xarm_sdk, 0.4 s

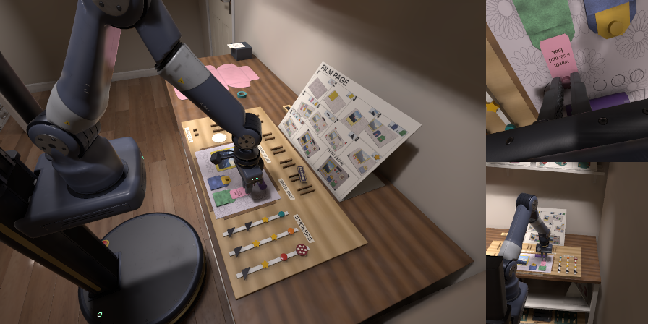R 475 -154 39, 3 1 -100, -1 100 1, 12. Base. Camera 307 -550 594, 25 65 -72, 94 -35 1
arm.set_servo_cartesian([475.0, -154.5, 39.2, 179.7, 2.0, -179.6])
arm.set_gripper_position(95)
base.move(0.0, 0.0, 0.0)

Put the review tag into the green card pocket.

arm.set_servo_cartesian([455.5, -154.1, 37.8, 179.7, 1.0, -179.6])
arm.set_gripper_position(68)
base.move(0.2, 0.1, 0.0)
